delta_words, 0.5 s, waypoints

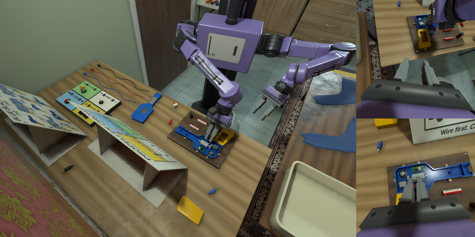R 141 648 422, -34 82 -46, -81 0 59, 11. L 354 584 501, -54 77 -34, -54 -1 84, 36. Base. Camera 707, 1 78 63, 100 -1 0

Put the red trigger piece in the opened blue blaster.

R down 16 close 3 L right 0 B500500500
